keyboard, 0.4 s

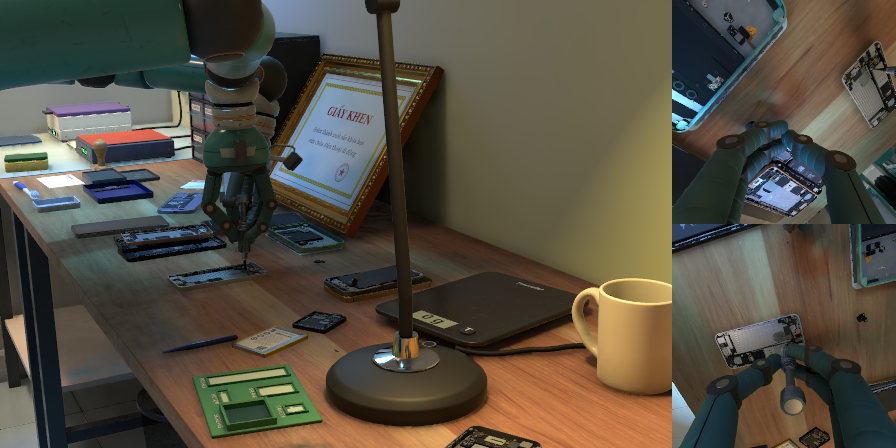R -141 325 1251, 1 100 0, 96 -1 27, 4, tips 0 -10 145, 12 11 146, -12 12 146. L -161 357 1395, -20 95 -23, -34 -29 -90, 0, tips 0 6 145, 12 -4 146, -12 -3 146. Base. Camera 391, -1 25 97, 100 2 0

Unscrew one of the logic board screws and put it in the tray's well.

R> s2 q28 x4
